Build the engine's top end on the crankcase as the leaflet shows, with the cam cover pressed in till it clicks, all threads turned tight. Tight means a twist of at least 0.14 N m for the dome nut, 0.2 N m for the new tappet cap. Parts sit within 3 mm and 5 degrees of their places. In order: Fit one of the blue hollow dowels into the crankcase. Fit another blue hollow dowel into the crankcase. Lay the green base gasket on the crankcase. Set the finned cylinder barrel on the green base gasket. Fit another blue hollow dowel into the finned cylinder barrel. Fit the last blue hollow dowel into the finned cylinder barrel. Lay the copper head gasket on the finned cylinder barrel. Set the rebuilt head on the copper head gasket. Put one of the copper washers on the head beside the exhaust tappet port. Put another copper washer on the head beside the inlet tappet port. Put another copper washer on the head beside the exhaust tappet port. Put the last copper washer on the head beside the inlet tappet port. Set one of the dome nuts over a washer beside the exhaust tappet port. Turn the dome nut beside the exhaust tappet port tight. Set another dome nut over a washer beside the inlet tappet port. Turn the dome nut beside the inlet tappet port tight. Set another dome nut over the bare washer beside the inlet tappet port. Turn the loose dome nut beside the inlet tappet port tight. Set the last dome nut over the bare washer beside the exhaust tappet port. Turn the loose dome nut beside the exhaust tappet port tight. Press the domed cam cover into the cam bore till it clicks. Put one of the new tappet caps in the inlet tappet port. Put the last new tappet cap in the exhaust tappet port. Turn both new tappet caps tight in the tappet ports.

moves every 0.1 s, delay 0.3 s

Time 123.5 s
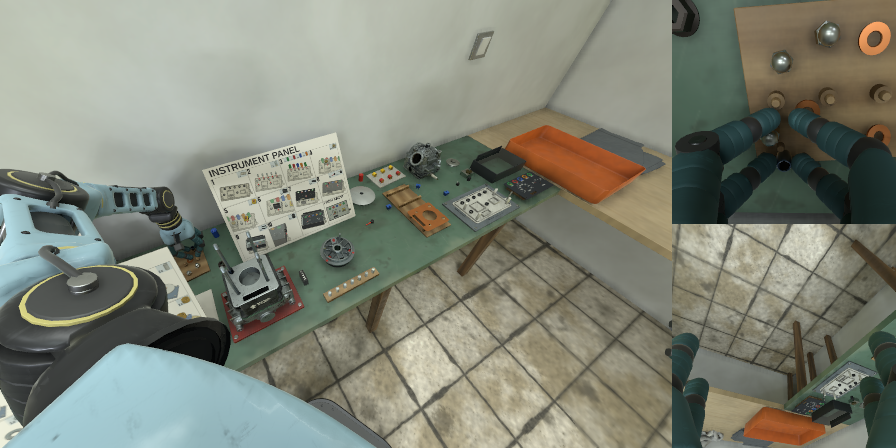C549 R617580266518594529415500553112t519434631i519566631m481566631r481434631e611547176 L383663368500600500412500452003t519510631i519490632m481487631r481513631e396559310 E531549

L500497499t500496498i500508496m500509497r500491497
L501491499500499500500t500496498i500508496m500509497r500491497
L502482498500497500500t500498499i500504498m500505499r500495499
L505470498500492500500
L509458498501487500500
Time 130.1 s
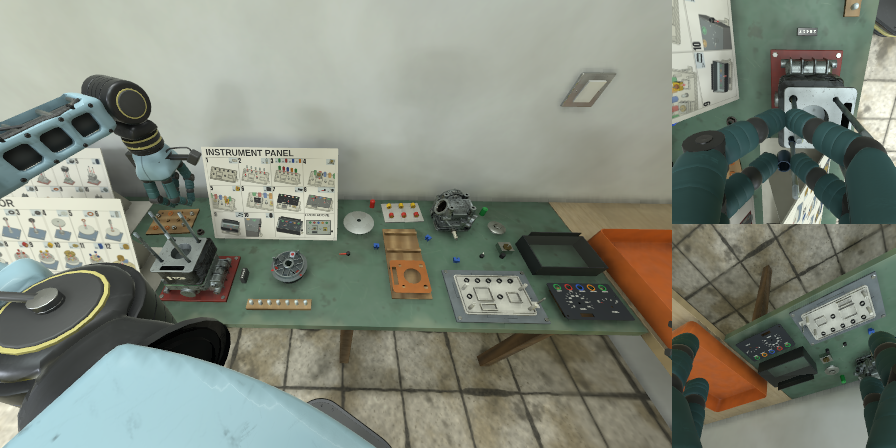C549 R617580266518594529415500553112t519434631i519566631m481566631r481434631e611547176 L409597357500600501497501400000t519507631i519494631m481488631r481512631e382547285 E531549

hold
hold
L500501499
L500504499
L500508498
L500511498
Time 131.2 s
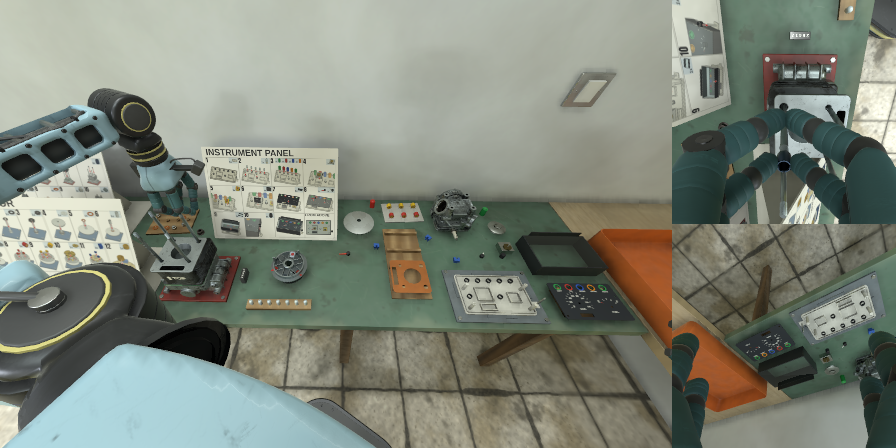C549 R617580266518594529415500553112t519434631i519566631m481566631r481434631e611547176 L410602355500600500497500400000t519507631i519494631m481488631r481512631e382547283 E531549

L501514499501500508500
L502513499501500513500
L502512499500500516500
L502513499500500517500
L502517499500500515500
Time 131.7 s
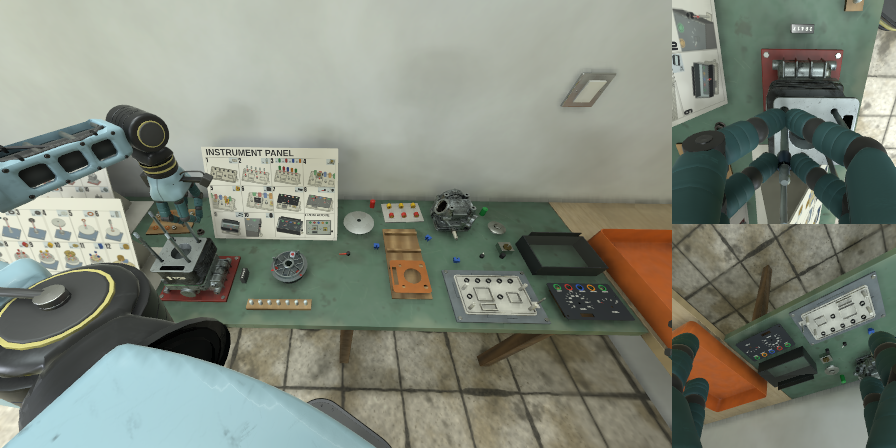C549 R617580266518594529415500553112t519434631i519566631m481566631r481434631e611547176 L410609355494600500498500400000t519507631i519494631m481488631r481512631e382546284 E531549

L501524499501500511500
L501531499501500506500
L500534499
L500532499500500501500
L500526498
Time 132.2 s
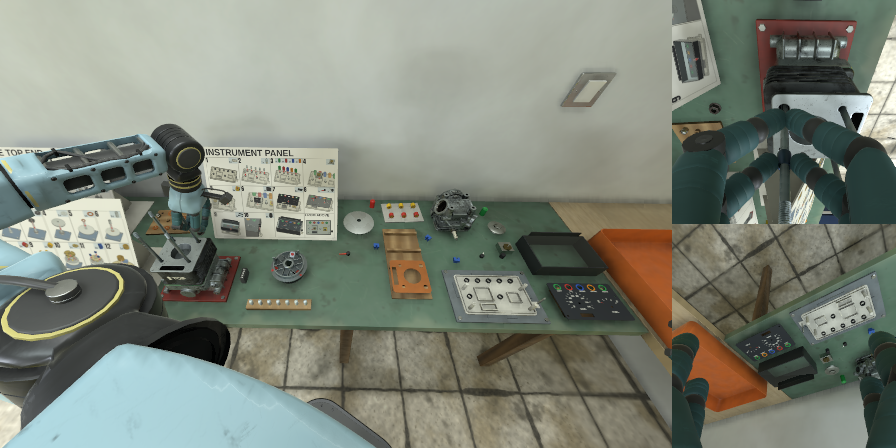C549 R617580266518594529415500553112t519434631i519566631m481566631r481434631e611547176 L410617355472596501498500400000t519507631i519494631m481489631r481512631e384546291 E531549

L500520498
L500513499
L500508499
hold
hold
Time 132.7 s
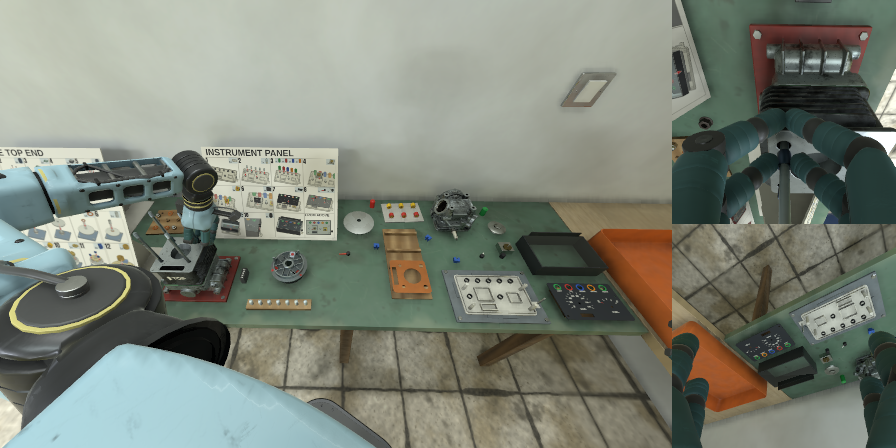C549 R617580266518594529415500553112t519434631i519566631m481566631r481434631e611547176 L410630355470596500498500400000t519507631i519494631m481489631r481512631e386548296 E531549

hold
Lt500499499i500502498m500504498r500496498
Lt500503500i500497500m500500499r500499499
Lt500508501i500491501m500495500r500504500
Lt500510501i500488501m500494500r500505500
Lm500494500r500506500
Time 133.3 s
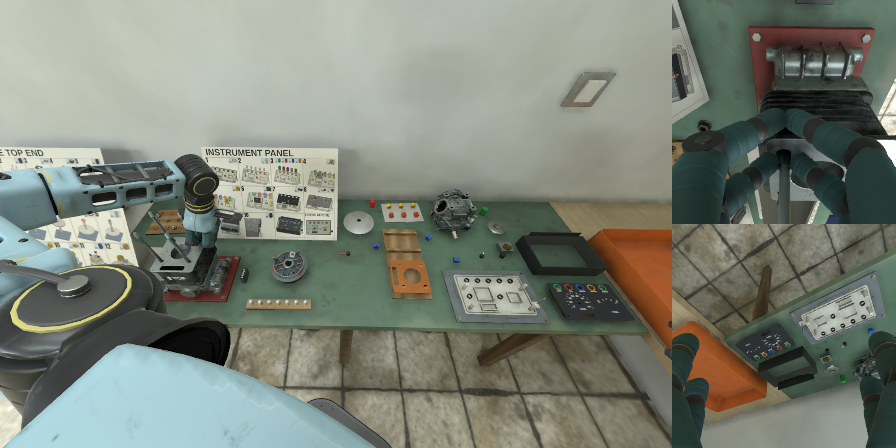C549 R617580266518594529415500553112t519434631i519566631m481566631r481434631e611547176 L410631355471596501498500400000t519508630i519494630m481489631r481512631e386548296 E531549

Li500494500r500504500
Lr500502500
hold
L499498499
L499495499e498503497
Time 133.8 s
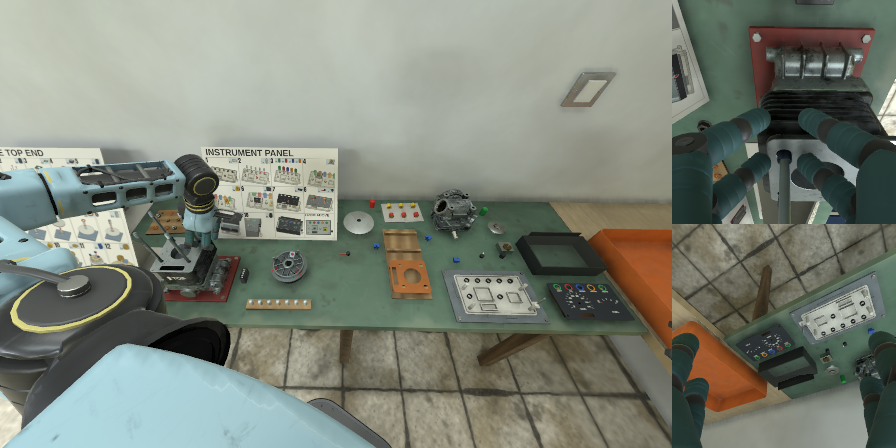C549 R617580266518594529415500553112t519434631i519566631m481566631r481434631e611547176 L410631355471596501498500400019t519518631i519482631m481482631r481518631e386548296 E531549

L500487499
L500475499
L500462499
L500451499
L500444499
L500441499
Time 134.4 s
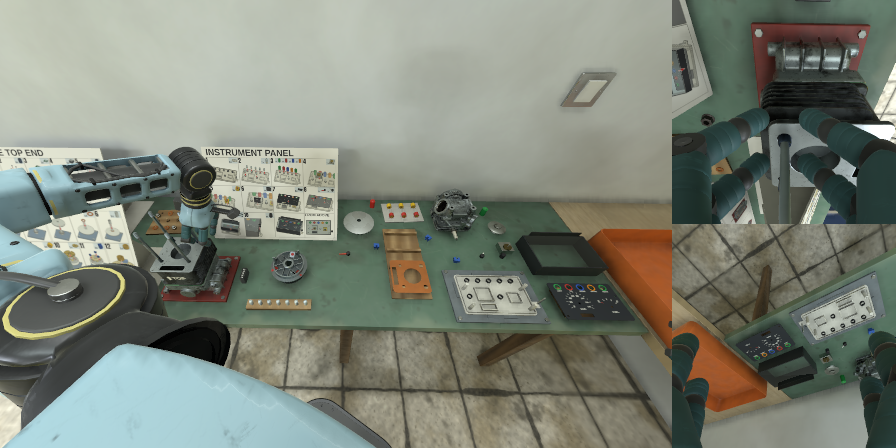C549 R617580266518594529415500553112t519434631i519566631m481566631r481434631e611547176 L410625355471596501498500400020t519518631i519482631m481482631r481518631e386548295 E531549

L500447499
L500459499
L499474499
L499487499
hold
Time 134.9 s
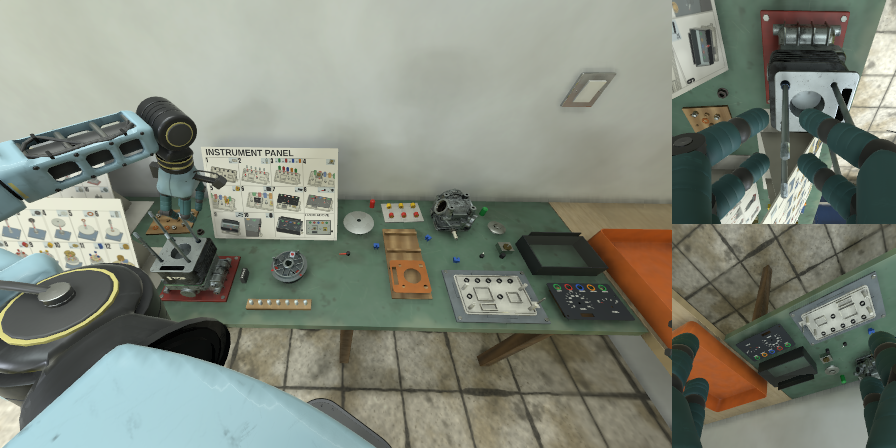C549 R617580266518594529415500553112t519434631i519566631m481566631r481434631e611547176 L410601355471596501498500400020t519518631i519482631m481481631r481518631e384546290 E531549

hold
hold
L505500498500502500500t500511500i500489500m500490500r500510500
L511501498499503499500t500523500i500478500m500478500r500522500
L521504498498505499500t500533500i500467500m500467500r500533500
L529507497498507498500t500537500i500461500m500461500r500539500
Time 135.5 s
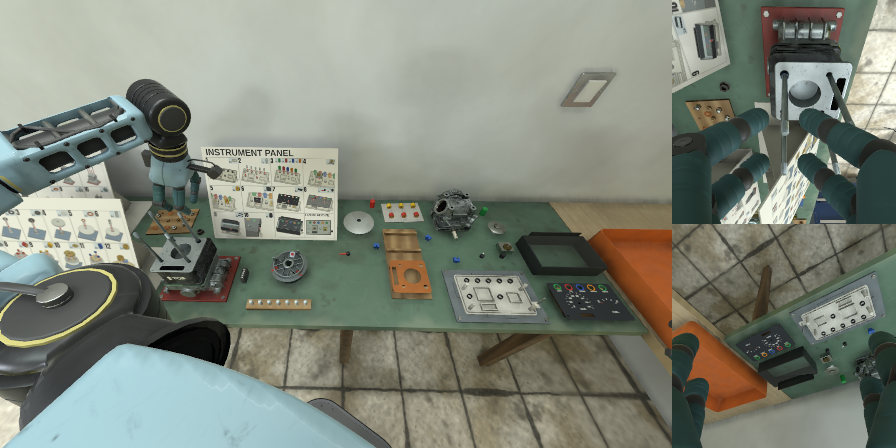C549 R617580266518594529415500553112t519434631i519566631m481566631r481434631e611547176 L410597355471596501498500400020t519518631i519482631m481481631r481518631e384546291 E531549

L539510497497511498500t500528499i500469499m500469499r500531499
L547513496496513497500t500517499r500520499
L554516495495516497500m500491499
L558518495495517496500
L561520495496519495500m500499500
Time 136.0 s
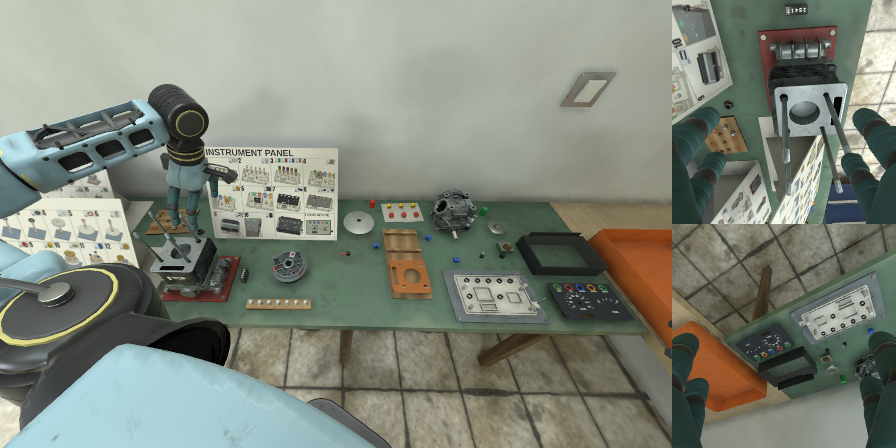C549 R617580266518594529415500553112t519434631i519566631m481566631r481434631e611547176 L420599354472596501489497401101t519560632i519443633m481443632r481557632e386547295 E531549

L562521495496520495500
L562522494496520495500
L563521495496520495500e533514536
L563521495496520495500e536512534
L563520495496520495500
